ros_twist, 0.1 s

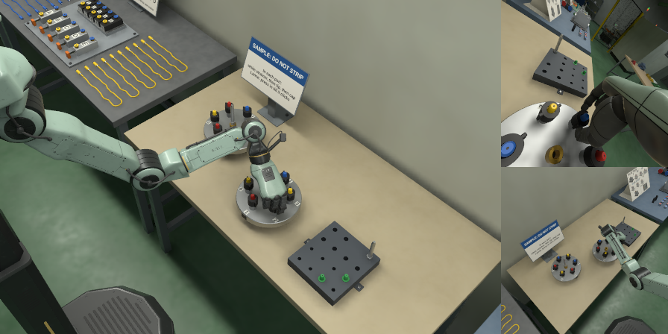R 628 -317 978, -1 -1 -100, -29 -96 1, 23, tips 15 26 148, 24 83 150, 8 53 78, -13 50 69. Base. Camera -74 -1051 2328, 42 51 -75, 77 -64 0

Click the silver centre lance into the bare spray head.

twist: {linear: {x: 0.000, y: 0.000, z: 0.000}, angular: {x: 0.00, y: 0.00, z: 0.00}}
gripper: {position: 0.028}
thumb: {thumb_x: -0.001, thumb_y: 0.035, thumb_z: 0.000}
index: {index_x: -0.038, index_y: -0.001, index_z: 0.001}
middle: {middle_x: 0.000, middle_y: -0.014, middle_z: 0.066}
ring: {ring_x: 0.000, ring_y: 0.000, ring_z: 0.036}
cmd_vel: {linear: {x: 0.000, y: 0.000}, angular: {z: 0.00}}
